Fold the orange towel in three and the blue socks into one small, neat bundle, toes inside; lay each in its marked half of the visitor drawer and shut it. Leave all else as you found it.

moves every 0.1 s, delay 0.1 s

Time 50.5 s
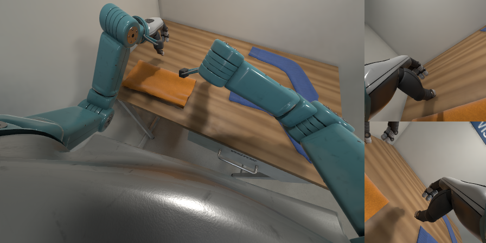C566 R531583339519594528523468592043t515518624i521576625m504576625e581570277 L483582370519594528477532408044t515483624i521423625m504423625e428593296

B509497483
B509497483
B510496483
B510496483
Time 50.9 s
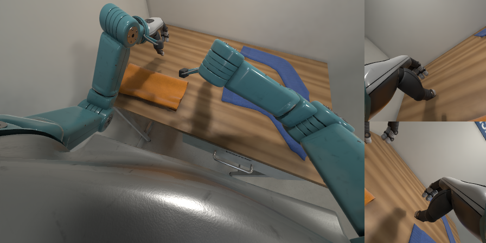C566 R531583339519594528523468592043t515518624i521576625m504576625e581570277 L483582370519594528477532408044t515483624i521423625m504423625e427593296

B509497483
B509497483
B509497483
B509497484
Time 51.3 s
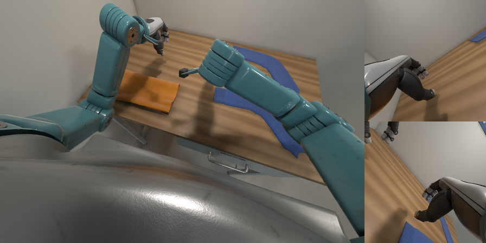C566 R531583339519594528523468592043t515518624i521576625m504576625e581570277 L483582370519594528477532408044t515483624i521423625m504423625e428593297

B509497485
B508497486
B507497486
B507497487
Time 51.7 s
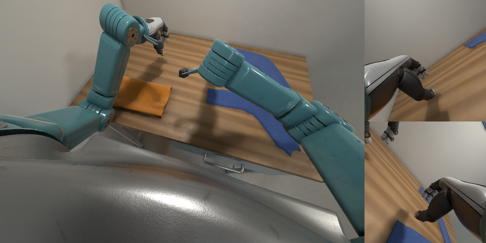C566 R531583339519594528523468592043t515518624i521576625m504576625e581570277 L483582370519594528477532408044t515483624i521423625m504423625e427593296

B507498489
B506498491
B504498492
B503499493
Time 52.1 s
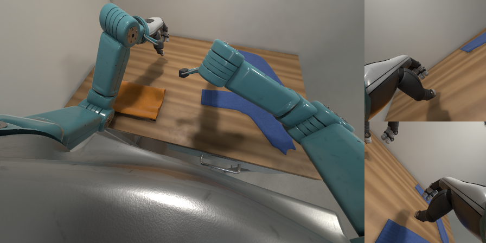C566 R531583339519594528523468592043t515518624i521576625m504576625e581570277 L483582370519594528477532408044t515483624i521423625m504423625e427593296

B503499495
B502499496
hold
hold
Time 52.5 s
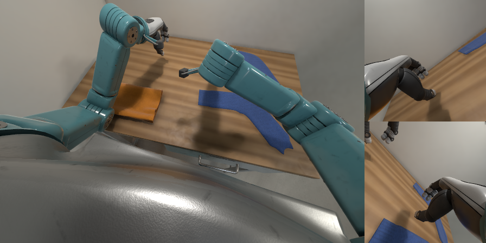C566 R531583339519594528523468592043t515518624i521576625m504576625e581570277 L483583370519594528477532408044t515483624i521423625m504423625e427593296

hold
B501500499
B502500498
B502500497
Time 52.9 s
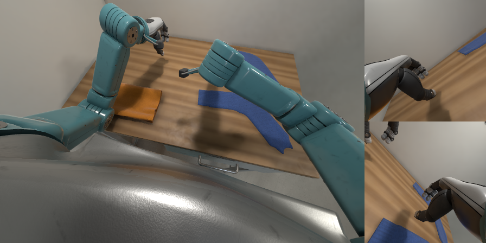C566 R531583339519594528523468592043t515518624i521576625m504576625e581570277 L483582370519594528477532408044t515483624i521423625m504423625e427593297

B502499497
B502499497
L500500500 B502499496
B502499495
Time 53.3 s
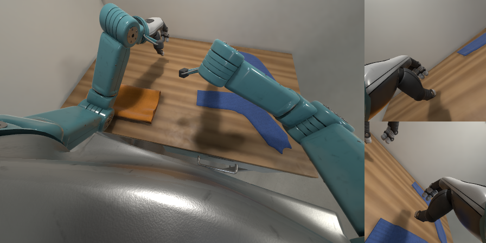C566 R531583339519594528523468592043t515518624i521576625m504576625e581570277 L483582370519594528477532408044t515483624i521423625m504423625e427593297

B503499495
B503499495
B503499494
B503499493
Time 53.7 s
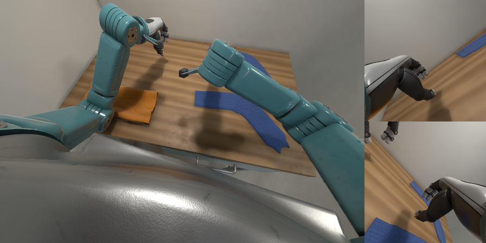C566 R531583339519594528523468592043t515518624i521576625m504576625e581570277 L482582370519594528477532408044t515483624i521423625m504423625e427593296

B504499493
B504499493
B504498493
B504498492
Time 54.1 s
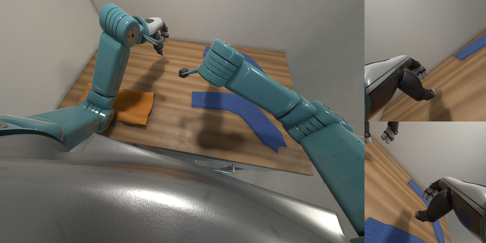C566 R531583339519594528523468592043t515518624i521576625m504576625e581570277 L482582370519594528477532408044t515483624i521423625m504423625e427593296

B505499492
B505499492
B505498492
B505498491
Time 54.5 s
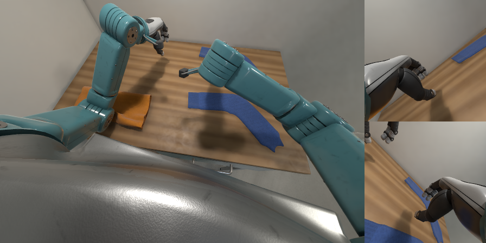C566 R531583339519594528523468592043t515518624i521576625m504576625e581570277 L482583370519594528477532408044t515483624i521423625m504423625e427593296

B505498491
B505498491
B505498491
B504499491
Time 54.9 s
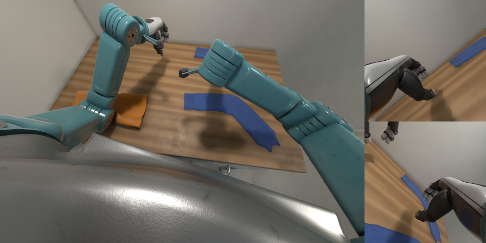C566 R531583339519594528523468592043t515518624i521576625m504576625e581570277 L482582370519594528477532408044t515483624i521423625m504423625e427593296

B504499492
B505498492
B505498491
B505498491
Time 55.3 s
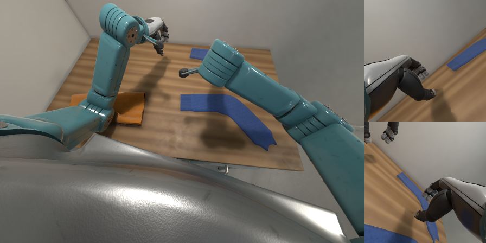C566 R531583339519594528523468592043t515518624i521576625m504576625e581570277 L483582370519594528477532408044t515483624i521423625m504423625e428593297

B505499492
B504499493
B504499493
B504498493
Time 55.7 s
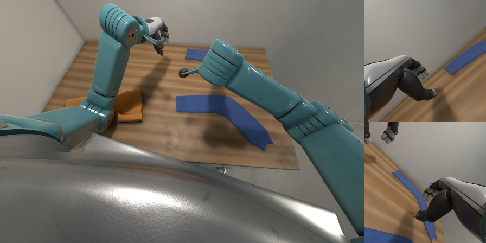C566 R531583339519594528523468592043t515518624i521576625m504576625e581570277 L482583370519594528477532408044t515483624i521423625m504423625e427593296

B504498493
B503499493
B503499494
B503499494
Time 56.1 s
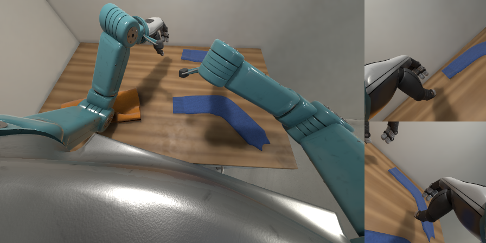C566 R531583339519594528523468592043t515518624i521576625m504576625e581570277 L482582370519594528477532408044t515483624i521423625m504423625e427593296

B503499495
B503499495
B503499496
B502499497
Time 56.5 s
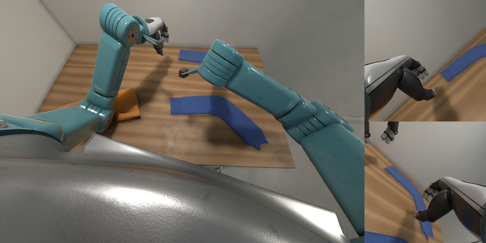C566 R531583339519594528523468592043t515518624i521576625m504576625e581570277 L482582370519594528477532408044t515483624i521423625m504423625e427593296

B501500497
B501500497
hold
hold
